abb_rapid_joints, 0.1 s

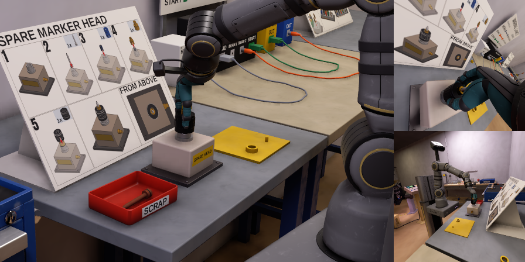R joints -33 -2 -24 121 -42 44 78, 458 -9 108, 0 1 -100, 75 -67 -1, 31, tips 14 17 104, 20 60 105, 5 61 105. Torso joints 515. Base. Camera -310 904 536, 59 -73 -36, -77 -64 5
MoveAbsJ [-32.9,-1.6,-23.6,120.7,-42.4,44.0,77.9], vmax, fine, tool0;
g_MoveTo 30.9;
Set_thumb [13.6,16.6,104.3];
Set_index [20.1,59.8,105.2];
Set_middle [5.0,60.6,104.7];
Set_torso [515.3];
Set_base [0.0,0.0,0.0];

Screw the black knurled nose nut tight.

MoveAbsJ [-33.5,9.7,-21.5,108.4,-37.2,65.1,103.0], vmax, fine, tool0;
g_MoveTo 16.3;
Set_thumb [14.5,32.7,100.2];
Set_index [18.6,50.9,103.4];
Set_middle [4.8,51.8,101.9];
